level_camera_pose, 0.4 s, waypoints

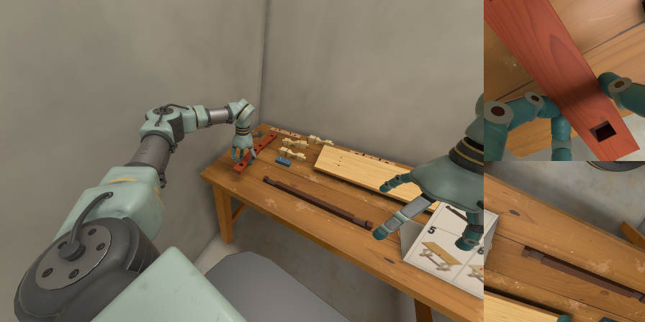R 338 304 176, 0 100 0, -79 0 61, 142, tips 0 -82 147, 71 41 147, -71 41 147. L 2 491 588, -1 100 0, 83 1 -55, 26, tips 0 40 146, 4 -9 142, -10 -9 141. Base. Head 37 40. Camera 577, 0 65 76, 100 0 0
R584576294500600500421500561142t500500500i500500500m500500500 L500623397499600500583501445026t500500500i500500500m500500500 B500500500 E500500

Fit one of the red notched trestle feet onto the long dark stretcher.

L510623390499600501583501444012t500467488i500525492m498518496
